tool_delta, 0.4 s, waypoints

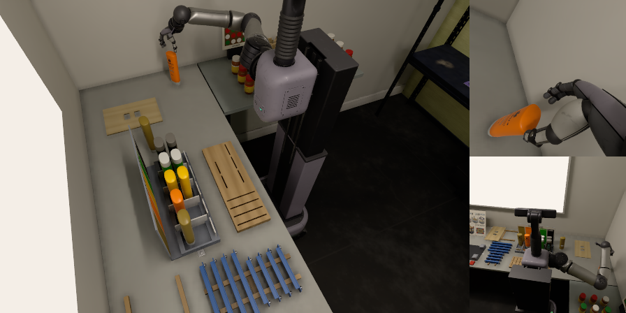R -293 768 1206, 0 100 0, -82 0 57, 58, tips 13 4 105, 20 75 105, 5 75 105, -8 34 55. Base. Camera 955, 1 80 60, 100 -1 0

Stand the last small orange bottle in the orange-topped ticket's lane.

R499500544500499494504t500498500i500503500m500502500r500500500
